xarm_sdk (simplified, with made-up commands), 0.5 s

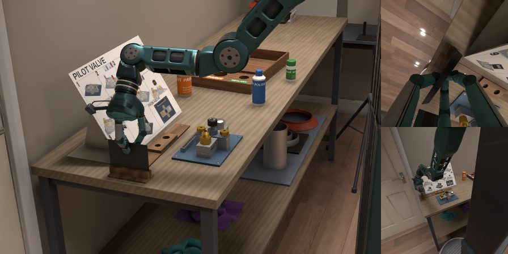R 571 49 939, 0 0 -100, -22 -98 0, 0, tips 0 -9 152, 5 3 151, -6 3 149. Base. Camera 125 1449 1636, 17 -90 -40, -98 -18 -3
arm.set_servo_cartesian([570.9, 48.6, 938.9, 179.9, -0.2, -12.7])
arm.set_gripper_position(0)
arm.move_thumb(0.0, -8.9, 151.8)
arm.move_index(5.4, 3.1, 150.8)
arm.move_middle(-5.7, 3.3, 149.3)
base.move(0.0, 0.0, 0.0)

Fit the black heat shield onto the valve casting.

arm.set_servo_cartesian([543.4, 6.8, 975.0, 180.1, 0.3, -28.4])
arm.set_gripper_position(149)
arm.move_thumb(0.0, 16.5, 134.7)
arm.move_index(-21.0, -12.5, 127.2)
arm.move_middle(19.2, -11.7, 128.3)
